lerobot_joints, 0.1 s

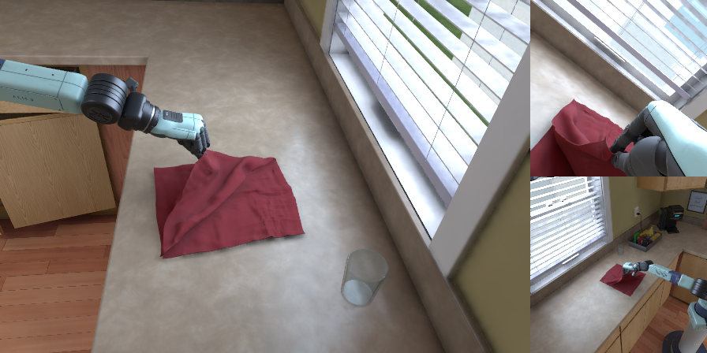R joints 50 -47 100 92 68 27 -25, 192 636 1031, 18 30 -94, 53 77 35, 0, tips 9 44 124, 17 51 126, 7 45 63, -10 43 56, -22 42 51. Camera 807 187 1614, -51 56 -65, 70 72 7
{"j1.pos": 50.0, "j2.pos": -46.7, "j3.pos": 99.7, "j4.pos": 92.0, "j5.pos": 68.3, "j6.pos": 26.6, "j7.pos": -24.7, "grip.pos": 0, "thumb_x.pos": 9.2, "thumb_y.pos": 44.1, "thumb_z.pos": 123.7, "index_x.pos": 17.5, "index_y.pos": 50.9, "index_z.pos": 125.5, "middle_x.pos": 6.5, "middle_y.pos": 44.7, "middle_z.pos": 63.0, "ring_x.pos": -10.0, "ring_y.pos": 42.8, "ring_z.pos": 56.0, "little_x.pos": -22.0, "little_y.pos": 41.9, "little_z.pos": 51.0}

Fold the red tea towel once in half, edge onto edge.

{"j1.pos": 54.3, "j2.pos": -55.4, "j3.pos": 91.8, "j4.pos": 82.7, "j5.pos": 59.9, "j6.pos": 41.2, "j7.pos": -2.9, "grip.pos": 0, "thumb_x.pos": 17.0, "thumb_y.pos": 59.5, "thumb_z.pos": 118.2, "index_x.pos": 19.4, "index_y.pos": 34.5, "index_z.pos": 119.0, "middle_x.pos": 6.5, "middle_y.pos": 44.2, "middle_z.pos": 63.3, "ring_x.pos": -10.4, "ring_y.pos": 42.4, "ring_z.pos": 55.9, "little_x.pos": -21.6, "little_y.pos": 42.0, "little_z.pos": 51.1}
